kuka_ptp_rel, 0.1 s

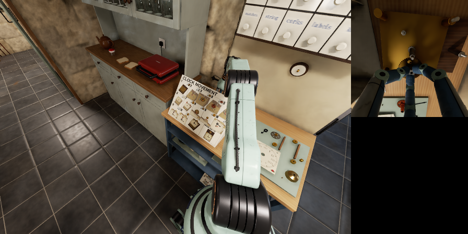R joints 54 61 45 8 70 57, 391 -558 912, 3 1 -100, -41 -91 -2, 5, tips 0 -8 145, 12 8 147, -8 6 145. Torso joints 281. Base. Camera 32 160 1529, 51 -42 -75, -64 -77 0

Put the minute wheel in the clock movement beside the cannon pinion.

PTP_REL {A1 -0.33, A2 -1.44, A3 3.09, A4 -0.66, A5 -2.93, A6 0.35}
GRIP(0.0)
SET_thumb({thumb_x 0.0, thumb_y -1.0, thumb_z 1.0})
SET_index({index_x 2.0, index_y 1.0, index_z 2.0})
SET_middle({middle_x -2.0, middle_y 1.0, middle_z 1.0})
